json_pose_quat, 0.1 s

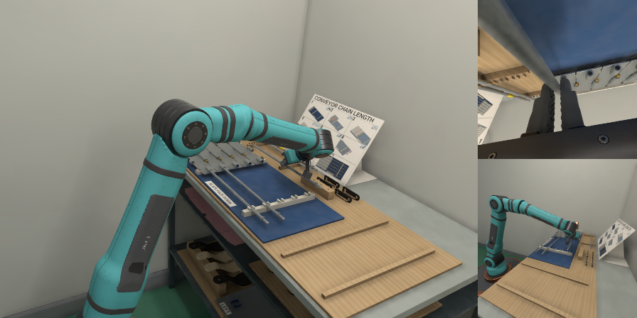R 655 548 99, -29 70 -65, -92 -39 -1, 9. Camera 266 -774 705, 14 90 -40, 99 -13 7
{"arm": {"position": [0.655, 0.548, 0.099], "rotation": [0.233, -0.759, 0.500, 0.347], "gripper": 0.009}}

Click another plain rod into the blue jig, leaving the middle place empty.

{"arm": {"position": [0.645, 0.472, 0.100], "rotation": [0.228, -0.761, 0.502, 0.342], "gripper": 0.000}}
